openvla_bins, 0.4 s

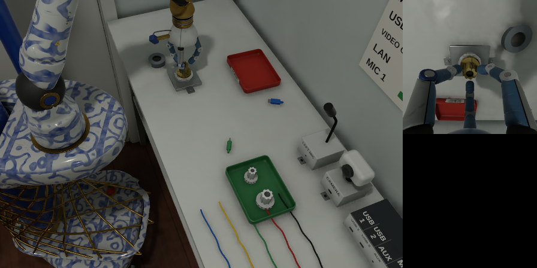R -57 -229 1189, -2 60 80, 14 -79 60, 33, tips 0 -25 146, 21 12 145, -21 12 146. Base. Camera 888, 2 -60 -80

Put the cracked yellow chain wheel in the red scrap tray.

128 134 136 128 127 128 67 128 127 129 130 129 129 126 129 129 128 128 128
